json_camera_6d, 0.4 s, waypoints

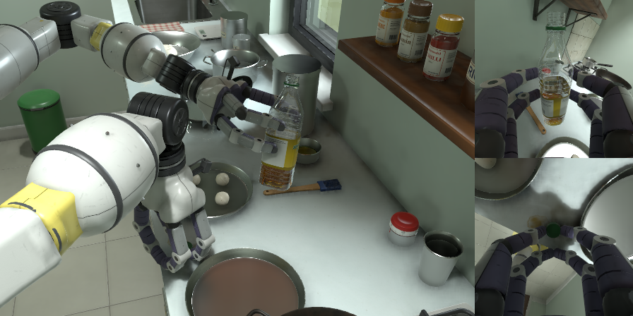R -137 206 989, 1 82 57, 73 39 -57, 29, tips 29 -28 234, 29 27 234, -29 9 228, -29 -10 228. L 106 -64 1084, 80 47 -37, -52 26 -81, 64, tips 29 45 233, 29 -45 233, -29 -44 233, -29 46 233. Camera 1678, 0 -82 -58
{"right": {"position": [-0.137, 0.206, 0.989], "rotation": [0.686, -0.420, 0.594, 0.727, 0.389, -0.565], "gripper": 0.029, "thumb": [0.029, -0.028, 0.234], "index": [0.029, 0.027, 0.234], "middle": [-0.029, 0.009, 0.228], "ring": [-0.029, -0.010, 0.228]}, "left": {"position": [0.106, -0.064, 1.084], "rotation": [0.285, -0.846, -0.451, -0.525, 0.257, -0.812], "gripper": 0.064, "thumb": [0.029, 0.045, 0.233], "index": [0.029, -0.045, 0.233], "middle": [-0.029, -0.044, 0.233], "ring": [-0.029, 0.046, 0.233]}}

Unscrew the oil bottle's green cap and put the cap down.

{"right": {"position": [-0.137, 0.208, 0.991], "rotation": [0.685, -0.422, 0.594, 0.728, 0.390, -0.564], "gripper": 0.014, "thumb": [0.030, 0.001, 0.222], "index": [0.031, -0.015, 0.215], "middle": [-0.029, -0.014, 0.216], "ring": [-0.029, 0.013, 0.217]}, "left": {"position": [0.106, -0.065, 1.083], "rotation": [0.293, -0.848, -0.442, -0.522, 0.246, -0.817], "gripper": 0.050, "thumb": [0.029, 0.019, 0.225], "index": [0.029, -0.007, 0.221], "middle": [-0.029, -0.007, 0.221], "ring": [-0.029, 0.006, 0.220]}}
